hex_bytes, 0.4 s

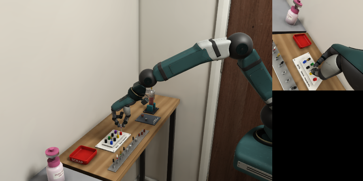R -67 561 966, 0 100 0, -100 0 8, 0, tips 15 37 123, 16 56 125, 6 44 69. Camera 661, 0 39 92, 100 0 0

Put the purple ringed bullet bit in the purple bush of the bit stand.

5A09587FF8047F4900FFF800800800800800800800800800
